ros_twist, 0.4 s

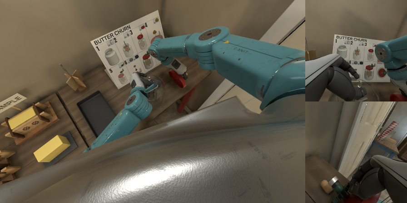R 446 -332 112, 11 -30 -95, -87 -48 5, 4, tips 12 36 124, 21 44 119, 3 67 127. L 415 -128 220, 36 -68 -64, -88 -47 0, 16, tips 15 -25 125, 15 -68 126, 6 -44 75. Base. Camera 81 -22 726, 39 -15 -91, -36 -93 0

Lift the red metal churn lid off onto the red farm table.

right_twist: {linear: {x: 0.000, y: -0.001, z: -0.077}, angular: {x: 0.00, y: 0.00, z: 0.00}}
right_gripper: {position: 0.000}
right_thumb: {thumb_x: 0.000, thumb_y: 0.000, thumb_z: 0.000}
right_index: {index_x: 0.000, index_y: 0.000, index_z: 0.000}
right_middle: {middle_x: 0.000, middle_y: 0.000, middle_z: 0.000}
left_twist: {linear: {x: 0.000, y: 0.000, z: 0.000}, angular: {x: 0.00, y: 0.00, z: 0.00}}
left_gripper: {position: 0.016}
left_thumb: {thumb_x: 0.000, thumb_y: 0.000, thumb_z: 0.000}
left_index: {index_x: 0.000, index_y: 0.000, index_z: 0.000}
left_middle: {middle_x: 0.000, middle_y: 0.000, middle_z: 0.000}
cmd_vel: {linear: {x: 0.000, y: 0.000}, angular: {z: 0.000}}
